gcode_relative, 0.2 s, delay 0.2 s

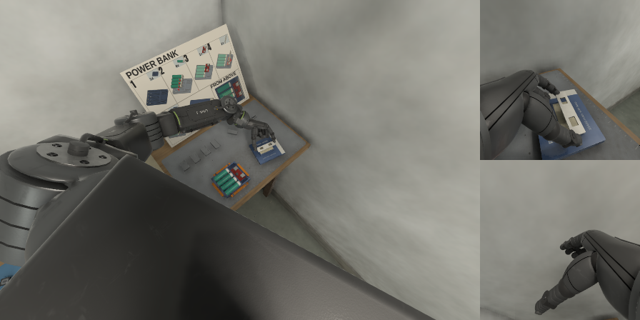R 495 -47 637, 57 77 -27, 78 -62 -13, 81, tips 13 -10 103, 18 89 104, 3 90 105, -11 90 102, -24 88 86. L 494 125 44, -41 -58 -71, -82 58 0, 48, tips 12 3 104, 12 -78 105, 5 -38 53, -9 -34 48, -18 -35 43. Base. Head 28 63. Camera 109 30 666, 40 21 -89, 47 -88 0

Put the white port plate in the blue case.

T2 G91 G1 X-10.8 Y2.7 Z5.8 A5.8 B-4.9 C-7.0 S32.5
